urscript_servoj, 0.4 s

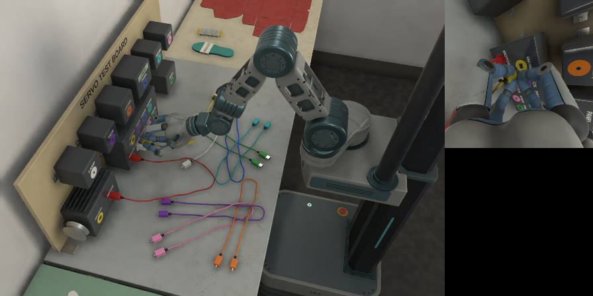R joints -63 62 30 130 -6 -43 58, 659 182 937, 89 8 -45, 28 -88 39, 13, tips 0 -23 155, 10 0 151, 0 9 150, -17 0 153. Torso joints 590. Base. Camera 223 992 1932, 15 -63 -76, -97 -24 1
servoj([-1.1014, 1.0861, 0.5185, 2.2773, -0.0978, -0.7572, 1.0208])
rq_move(235)
set_thumb([0.000, -0.023, 0.155])
set_index([0.010, 0.000, 0.151])
set_middle([0.000, 0.009, 0.150])
set_ring([-0.017, 0.000, 0.153])
set_torso([0.590])
set_base([0.000, 0.000, 0.0000])

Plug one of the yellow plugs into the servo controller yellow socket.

servoj([-1.1144, 1.0977, 0.4967, 2.3088, -0.0970, -0.7676, 1.0213])
rq_move(255)
set_thumb([0.001, -0.007, 0.147])
set_index([-0.001, 0.000, 0.144])
set_middle([0.000, 0.000, 0.145])
set_ring([-0.003, -0.006, 0.145])
set_base([0.000, 0.000, 0.0001])
